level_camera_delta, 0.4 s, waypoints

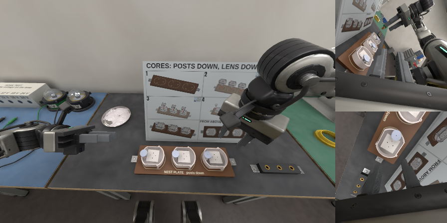R 177 280 164, -1 100 1, -68 -1 73, 38. L -162 269 165, 100 0 -1, 0 -71 -71, 19. Base. Head 0 46. Camera 1216, 0 72 70, 100 0 0

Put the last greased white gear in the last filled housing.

R521482505500500500500 L500500500 B500500500
